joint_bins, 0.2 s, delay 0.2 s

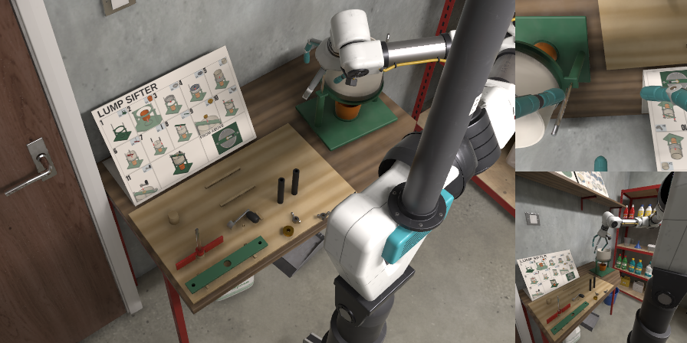R joints 49 76 -64 134 50 -81 11, 512 -373 311, 39 -14 -91, 64 75 16, 95, tips 0 -52 200, 48 27 200, -47 27 200. Torso joints 517. Base. Camera -273 545 1543, 44 -40 -81, -67 -74 0

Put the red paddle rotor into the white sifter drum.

130 108 126 129 133 116 139 85 128 134 128 123 125 128 134 125 128 128 128 128 128
